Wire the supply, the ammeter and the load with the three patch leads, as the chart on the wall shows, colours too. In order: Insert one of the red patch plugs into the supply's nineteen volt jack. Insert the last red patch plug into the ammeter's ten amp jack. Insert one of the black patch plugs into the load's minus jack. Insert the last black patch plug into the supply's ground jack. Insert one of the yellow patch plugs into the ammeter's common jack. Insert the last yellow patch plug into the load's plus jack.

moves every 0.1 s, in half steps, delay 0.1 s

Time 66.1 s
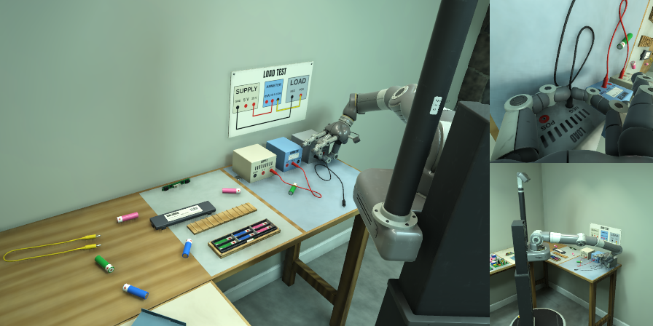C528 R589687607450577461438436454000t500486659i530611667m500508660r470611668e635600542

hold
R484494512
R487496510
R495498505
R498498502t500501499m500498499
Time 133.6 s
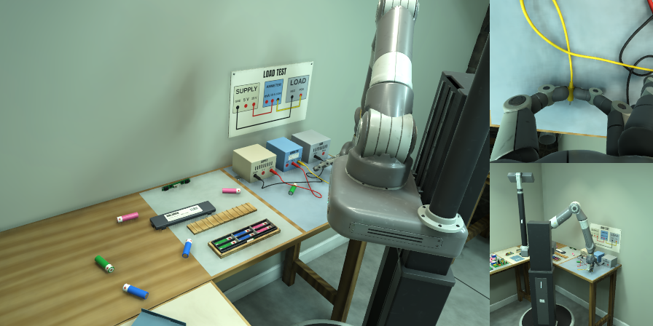C528 R610693573492599506421490560006t500484658i530624657m500513661r470625657e605533532

Rt500502498i500497503m500494497r500498501
Rt500503498i500493506m500493497r500495504
R500496500i500493506m500494497r500494505
R500490500i500492506m500493497r500492506
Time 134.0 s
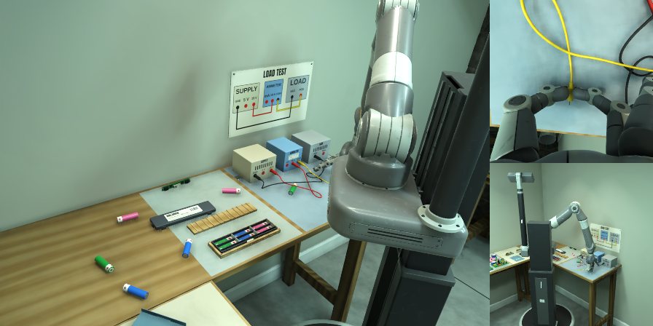C528 R610693573492599506421490560004t500484658i530622659m500512660r470622659e605533532

R500482500t500504498i500492506m500492496r500492506
R500476498t500505497i500492506r500492506
R500472498i500492505m500491495r500492505
R500472500i500492505r500492505
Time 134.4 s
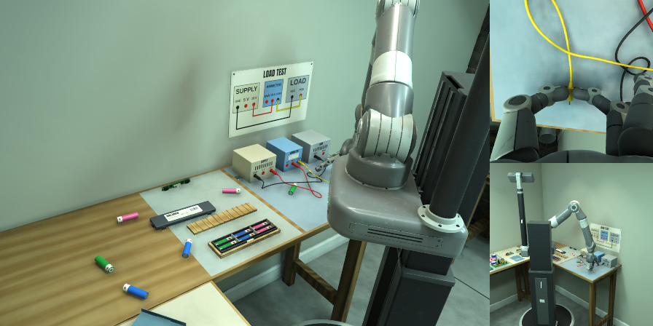C528 R610689573492599506421490560004t500484658i530613667m500511661r470614665e604530530

R502484500i500492505r500492505
Ri500492505r500492505
R500500500i500493504r500492505
Rr500491504
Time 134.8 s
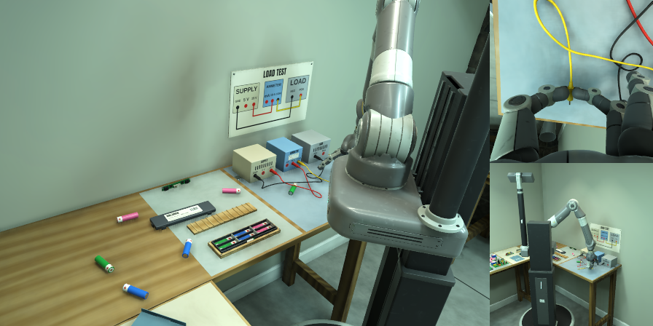C528 R610686573492599506421490560004t500484658i530604672m500511661r470605671e603528528

hold
Ri500498501r500495502
R500498502503498504500i500498501m500492496e512498496
R501494504507494509500t500504498m500493497e537496489
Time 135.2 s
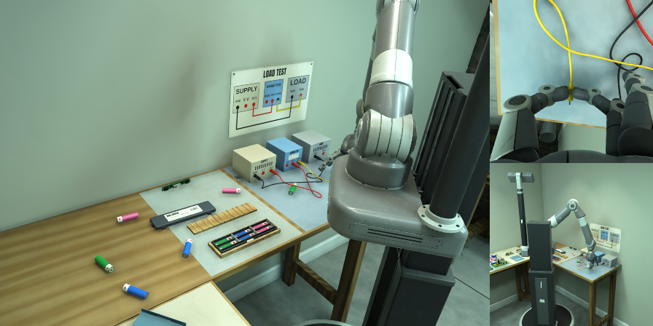C528 R610686573492599506421490560004t500484658i530599675m500511661r470596675e603528528

R501486508510490517500i500499500m500494497r500501500
R502480512514486524500t500503498i500501499r500504498e585498470
R502478514518482528500i500504498m500495497r500506497e588504467
R500478516518480530500i500506497r500507497e585512470
